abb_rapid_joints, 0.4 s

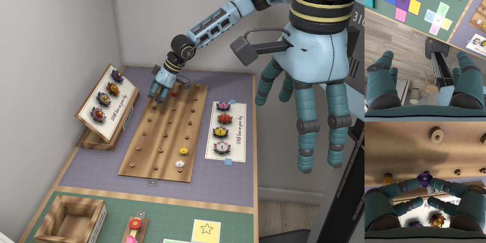R joints -18 71 -12 95 -119 31 119, 450 -469 29, 53 3 -85, 22 96 18, 14, tips 19 -16 109, 19 15 109, -19 11 107, -19 -11 107. L joints 140 63 -105 124 -54 103 -28, 330 219 441, 0 0 -100, 0 -100 0, 112, tips 19 66 131, 19 -66 131, -19 -66 131, -19 66 131. Torso joints 786. Base. Camera 534 523 715, -15 -77 -62, -98 20 -2
T_ROB_R: MoveAbsJ [-18.1,70.5,-11.9,94.5,-119.5,30.6,119.0], vmax, fine, tool0;
T_ROB_R: g_MoveTo 14.3;
T_ROB_R: Set_thumb [18.6,-15.6,108.7];
T_ROB_R: Set_index [18.6,14.9,109.0];
T_ROB_R: Set_middle [-18.6,11.2,107.1];
T_ROB_R: Set_ring [-18.6,-11.2,106.7];
T_ROB_L: MoveAbsJ [140.1,63.1,-104.5,124.1,-54.3,102.8,-27.8], vmax, fine, tool0;
T_ROB_L: g_MoveTo 111.7;
T_ROB_L: Set_thumb [18.6,66.1,131.0];
T_ROB_L: Set_index [18.6,-66.1,131.0];
T_ROB_L: Set_middle [-18.6,-66.1,131.0];
T_ROB_L: Set_ring [-18.6,66.1,131.0];
Set_torso [786.3];
Set_base [0.0,0.0,0.0];

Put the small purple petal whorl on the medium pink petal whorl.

T_ROB_R: MoveAbsJ [-50.6,76.4,16.3,108.4,-121.8,36.3,129.8], vmax, fine, tool0;
T_ROB_R: g_MoveTo 0.0;
T_ROB_R: Set_thumb [18.6,-13.0,107.2];
T_ROB_R: Set_index [18.6,11.3,106.7];
T_ROB_R: Set_middle [-18.6,10.9,106.9];
T_ROB_R: Set_ring [-18.6,-10.9,107.2];
T_ROB_L: MoveAbsJ [140.1,63.2,-104.5,124.2,-54.4,102.8,-27.8], vmax, fine, tool0;
Set_base [-0.3,0.1,0.0];
